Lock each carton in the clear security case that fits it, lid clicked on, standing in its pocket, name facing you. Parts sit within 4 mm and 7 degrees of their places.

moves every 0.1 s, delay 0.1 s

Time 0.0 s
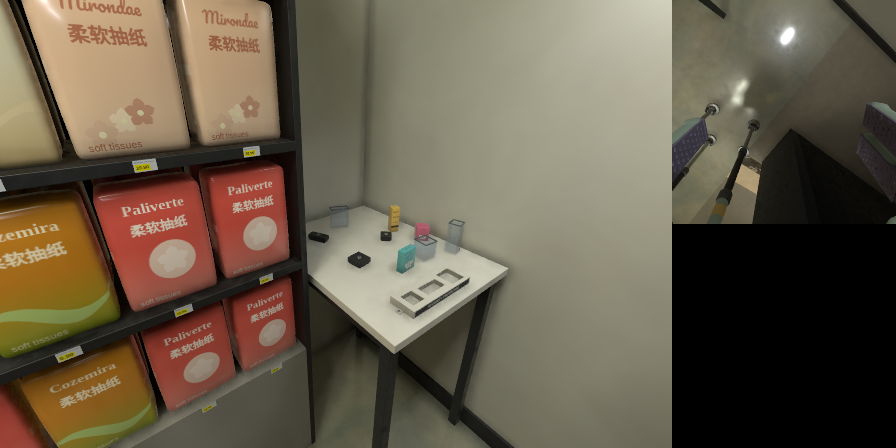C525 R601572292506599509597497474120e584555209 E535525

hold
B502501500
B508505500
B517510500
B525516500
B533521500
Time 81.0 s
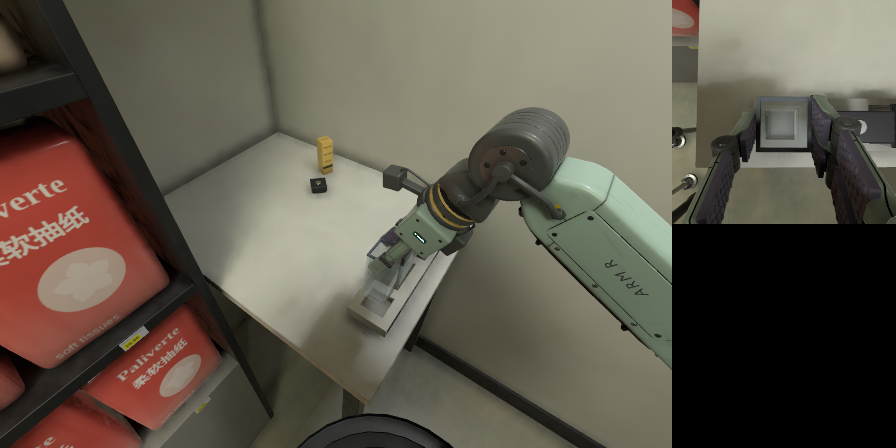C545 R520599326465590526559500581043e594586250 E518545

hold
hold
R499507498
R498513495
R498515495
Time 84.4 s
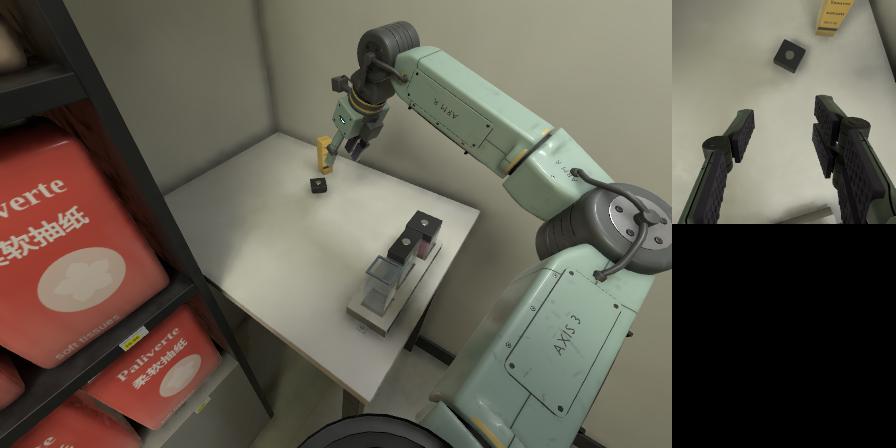C545 R501595402476591534582500557052e567565307 E518545

R487505555501507500500
R487507555501507500500
R488508555501506499500
R489508552501504499500
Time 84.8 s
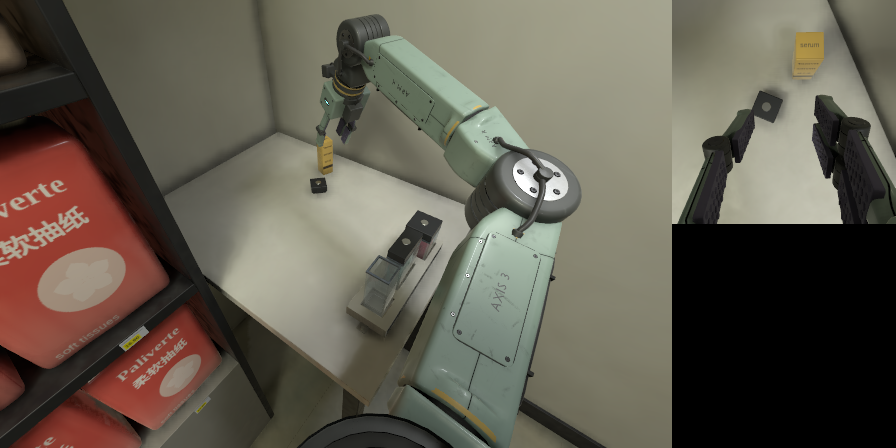C545 R495598424479591536587500549052e548565321 E518545

R489507550
R492507538
R495505525
R499503513
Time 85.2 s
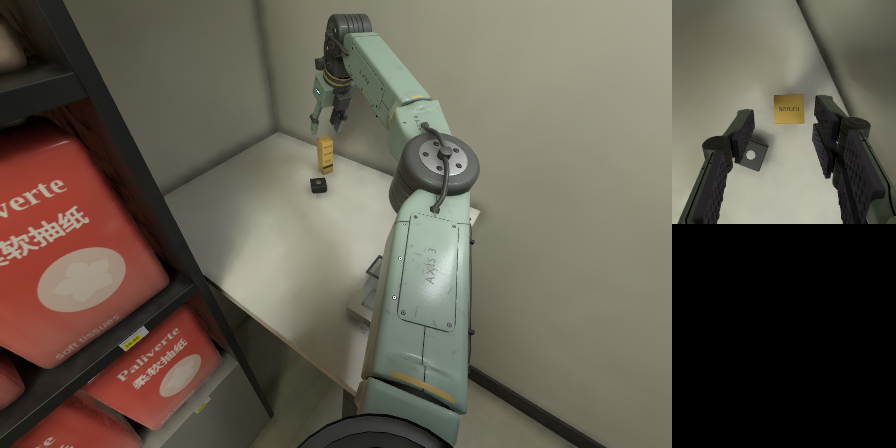C545 R492599437479591536587501549052e527565330 E518545

hold
hold
hold
hold
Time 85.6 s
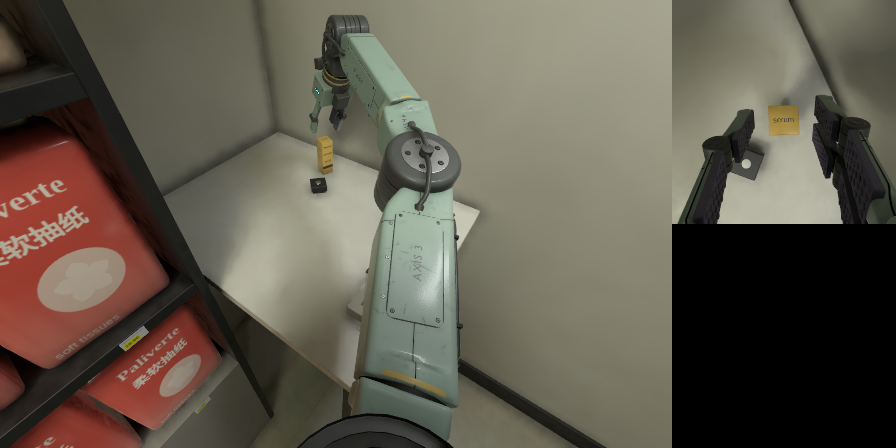C545 R492600439480591537587500549052e525566331 E518545

hold
hold
R500501500
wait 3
R500507500500499500500
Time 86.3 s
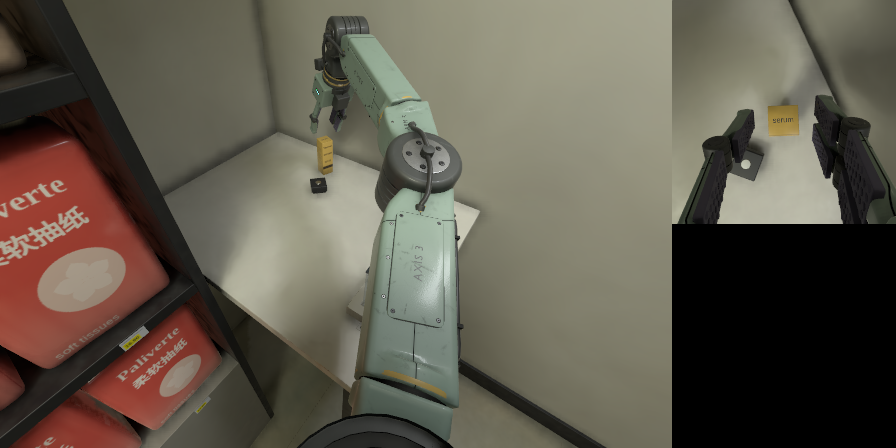C545 R492600439480591537587500548052e525566331 E518545

R501515501500497500500
R501521501500497500500
R500520501
R500517500500499500500
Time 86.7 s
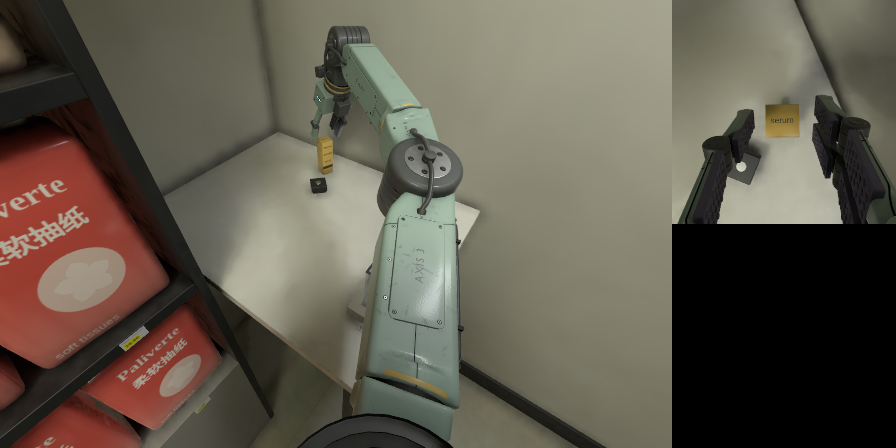C545 R492608439479591536586500551052e527570331 E518545

R500512500
R500506500
hold
hold
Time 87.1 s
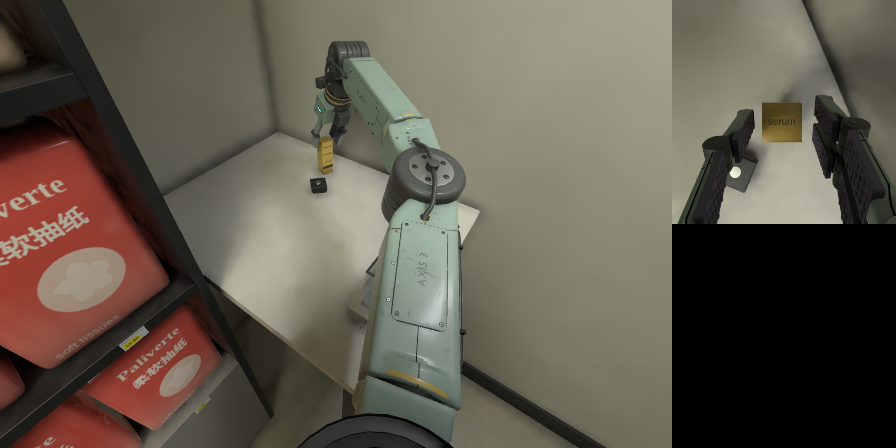C545 R492611439479591536586500552052e528571331 E518545

hold
R500500500500500501477
hold
R500500500500500500500
hold
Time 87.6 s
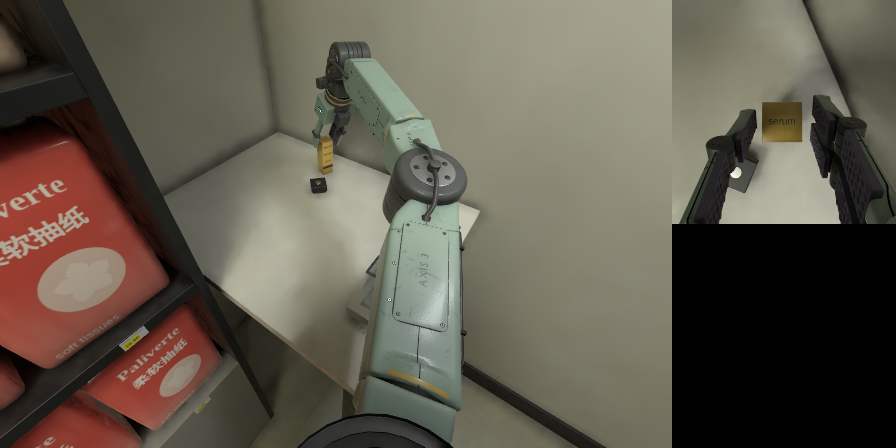C545 R492611439478591536586500552037e528572331 E518545

hold
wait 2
R500500500500500500495
R501494498
R502485495
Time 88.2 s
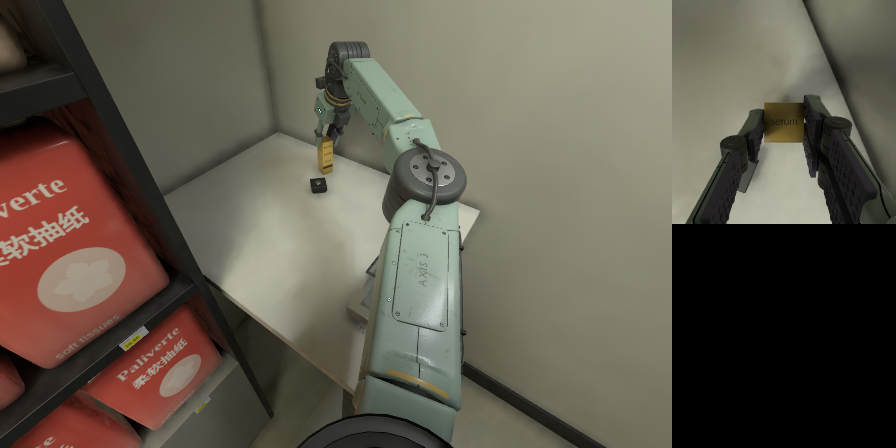C545 R493609439478591536586500552032e529571331 E518545

R505476486
R510473471500499500500
R515474460500498500500
R516476455499496500500
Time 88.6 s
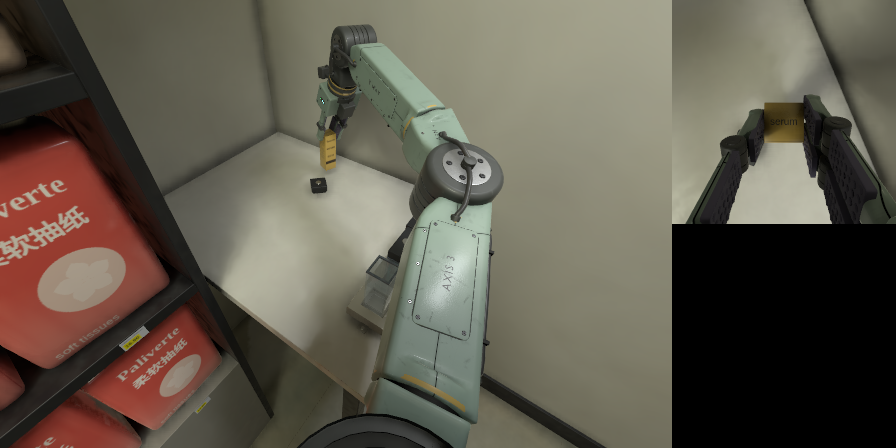C545 R496600428478590537585499553032e543566325 E518545

R515477453499494500500e543496475
R515479453499493500500e539497474
R516480452499493501500
R515480452499493501500
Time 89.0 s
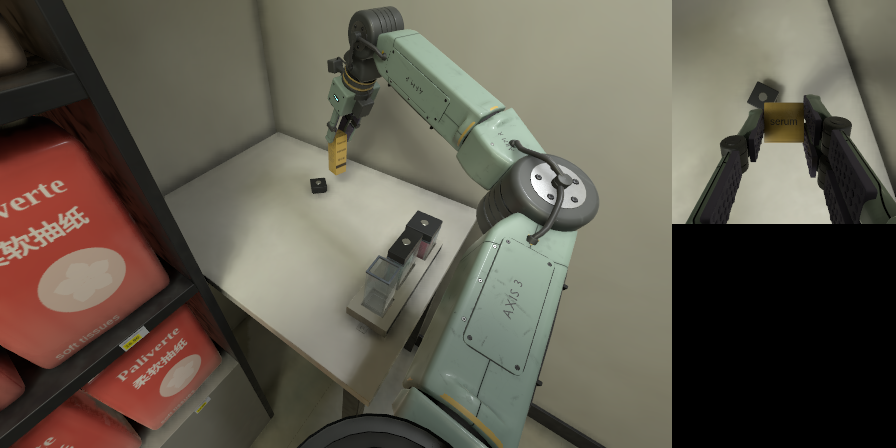C545 R502591409475590535580499560032e560564313 E518545

R513481452499492500500
R512483450499492500500
R511484449499492500500
R510485449499492500500
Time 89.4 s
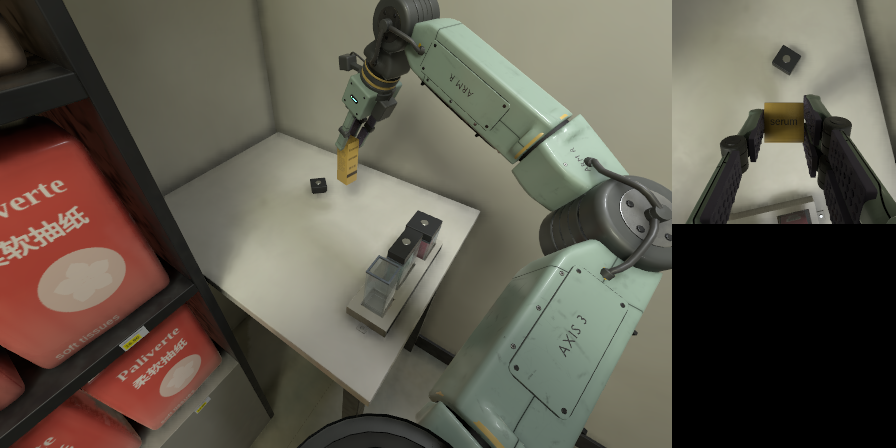C545 R508583385471590532572499569032e573563300 E518545

R509486448499492500500
R507488448499492500500
R505490448499492500500
R504491446499493500500
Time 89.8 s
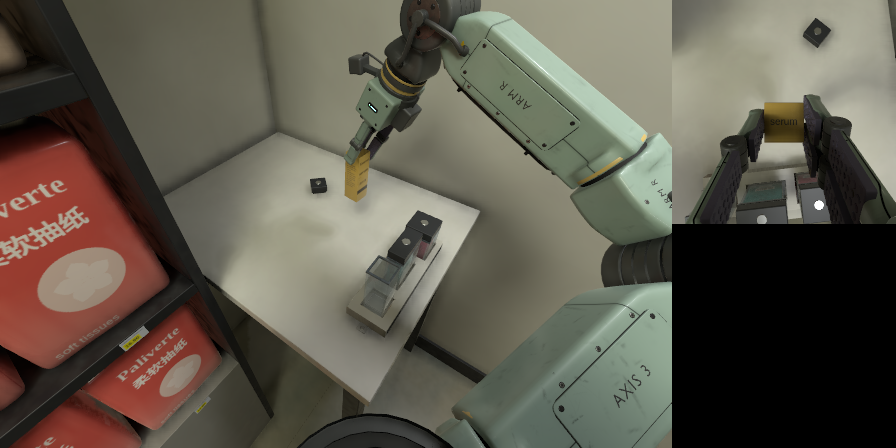C545 R511578363468590529565499576032e582563286 E518545

R504492446499494500500
R503493447499494500500
R502493448499495501500e512508473
R502494449e511509473
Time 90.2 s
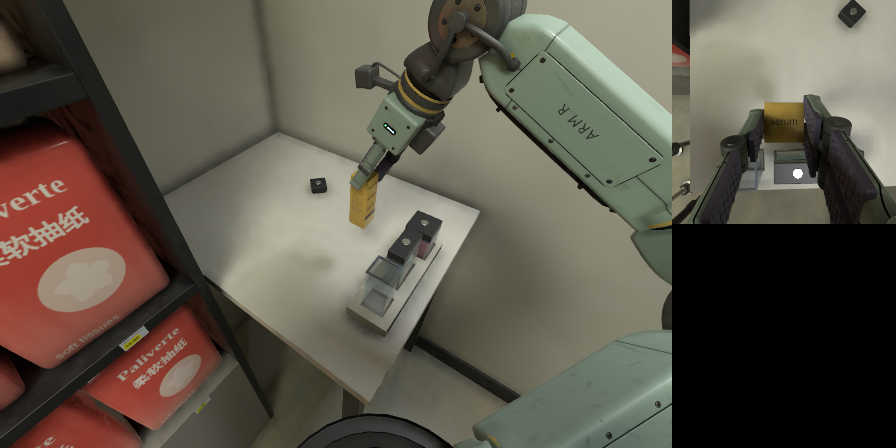C545 R512575341466590527560499580032e588566273 E518545

R502497458
R501499469499499500500
R501500482
hold
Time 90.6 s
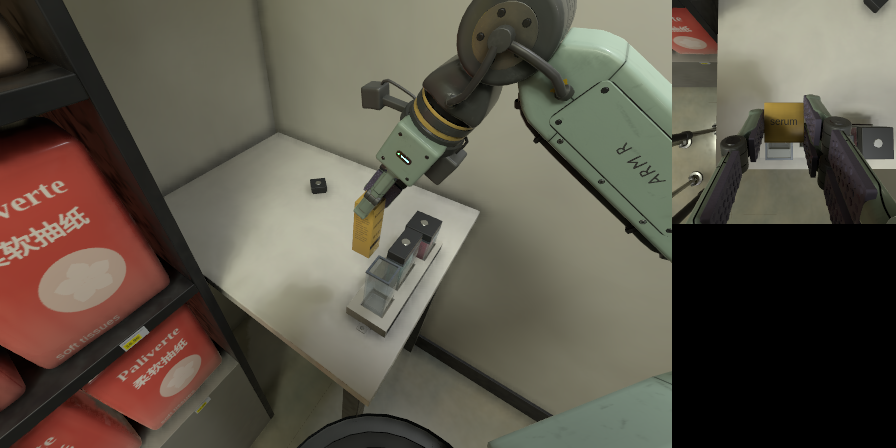C545 R512575330466590526559499581032e591568265 E518545

hold
hold
hold
hold
R508500494
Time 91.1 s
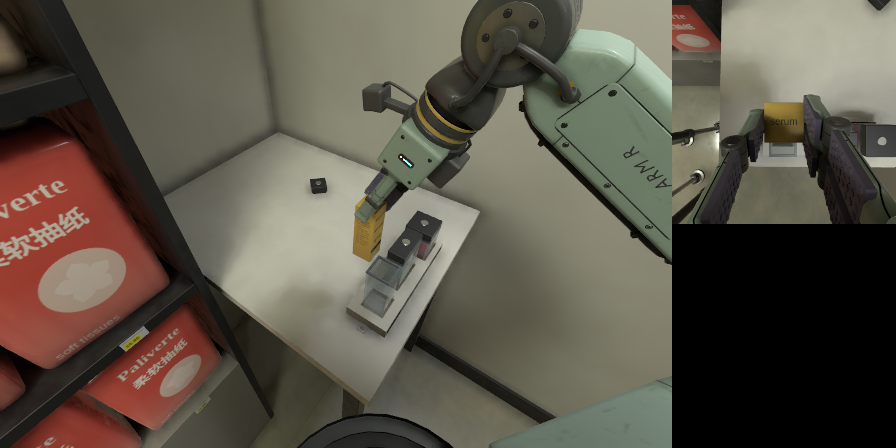C545 R512575330466591525559499581032e591568265 E518545

R515502488
R518504487
R516507489
R509510494
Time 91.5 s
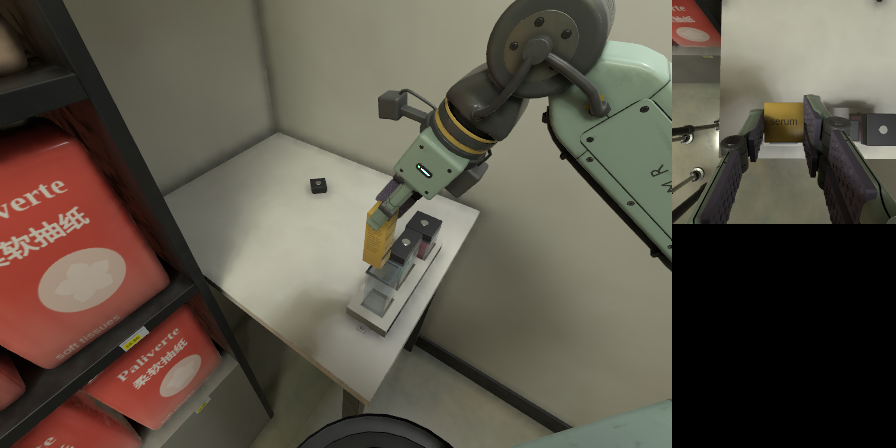C545 R518576326466590526559499581032e593573258 E518545

R503511498
R500513500
R500515500
R500521500
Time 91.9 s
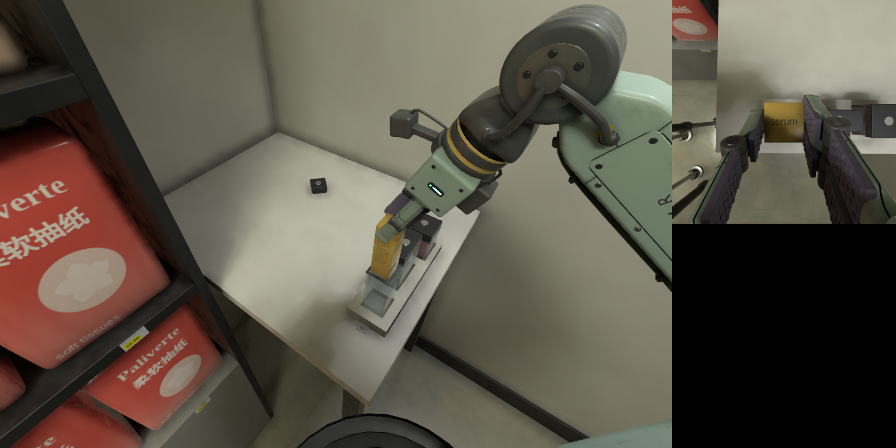C545 R520582324466591525559499581032e594577256 E518545

R500528500
R500533500
R500533500
R500527500
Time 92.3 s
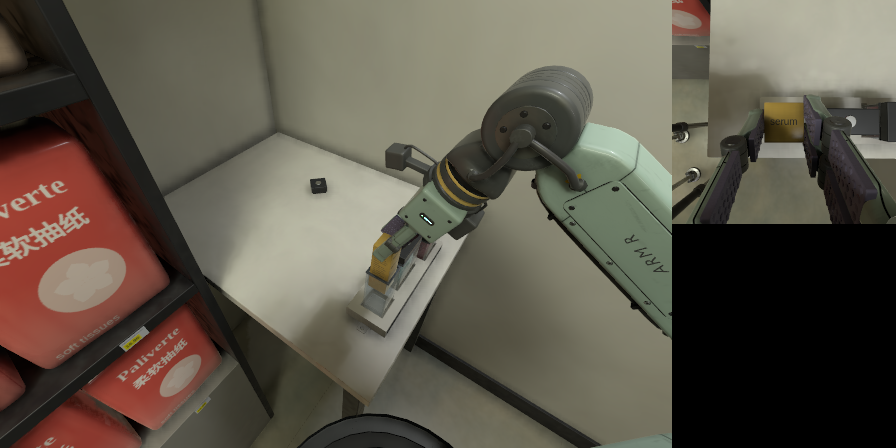C545 R520594325466590525559499581032e594587254 E518545

R500519500
R501510500
hold
R500500499
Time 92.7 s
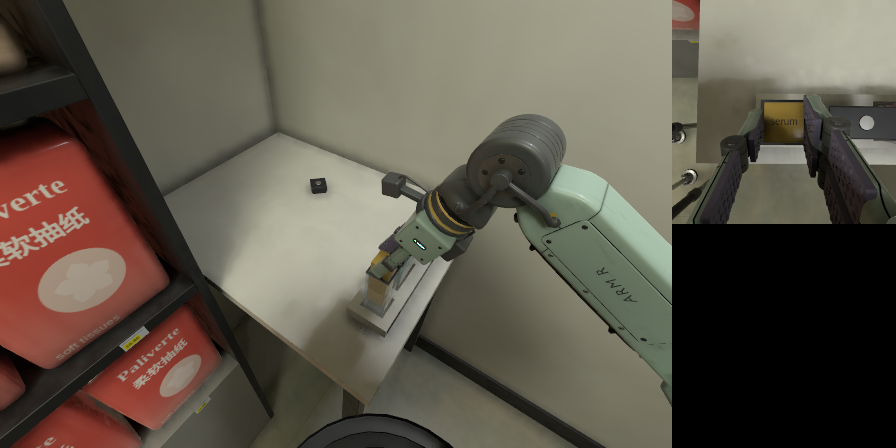C545 R520601325466590525559499581032e594591252 E518545

hold
R500500500499500500510
hold
R500500500500500500500
